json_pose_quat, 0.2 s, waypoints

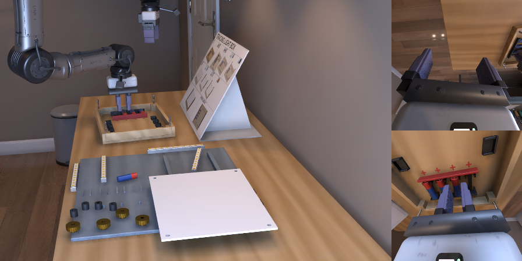R 176 69 49, 0 0 -100, -94 -35 0, 20. L 223 405 230, 0 0 -100, 0 -100 0, 94. Base. Camera 595 -1625 521, -10 95 -31, 100 9 -3
{"right": {"position": [0.176, 0.069, 0.049], "rotation": [0.000, 0.821, -0.571, 0.001], "gripper": 0.020}, "left": {"position": [0.223, 0.405, 0.230], "rotation": [0.002, -1.000, -0.002, 0.000], "gripper": 0.094}, "base": [0.000, 0.000, 0.000]}

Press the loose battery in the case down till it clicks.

{"right": {"position": [0.176, 0.070, 0.050], "gripper": 0.000}}
